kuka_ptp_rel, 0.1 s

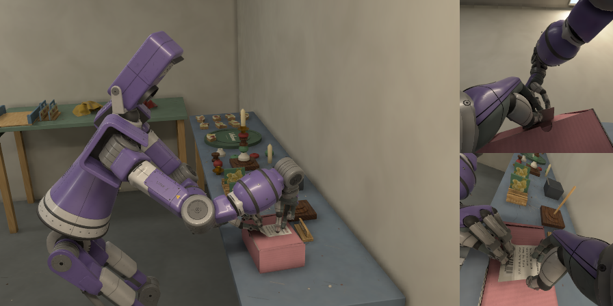R joints 80 38 -29 75 71 -100 -42, 550 -266 900, -21 -18 -96, 42 87 -25, 37, tips 15 19 124, 24 72 125, 7 71 124, -10 41 66. L joints 68 -3 -92 84 -65 -65 115, 482 -250 902, 75 -52 -40, -48 -1 -88, 0, tips 15 -40 124, 23 -53 125, 7 -51 124, -10 -43 56. Torso joints 402. Base. Camera 205 -1533 1624, 14 93 -34, 99 -16 -3

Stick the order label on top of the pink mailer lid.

R: PTP_REL {A1 0.32, A2 -0.01, A3 0.06, A4 0.26, A5 0.10, A6 -0.42, A7 0.36}
R: GRIP(42.9)
R: SET_index({index_x 0.0, index_y 1.1, index_z 0.5})
R: SET_middle({middle_x -1.0, middle_y 1.3, middle_z 0.4})
